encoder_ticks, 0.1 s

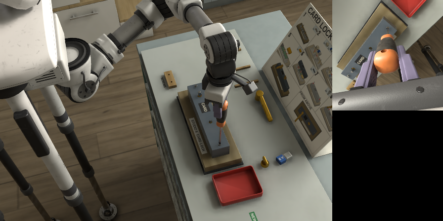R joints -28 106 71 110 68 102 130, 609 -214 1121, 0 1 -100, -60 -80 -1, 31. Torso joints 666. Base. Camera 374 -912 2013, 8 64 -77, 97 -24 -10
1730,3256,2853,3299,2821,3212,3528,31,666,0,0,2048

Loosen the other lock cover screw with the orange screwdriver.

1716,3288,2877,3300,2797,3178,3282,23,666,0,0,2048
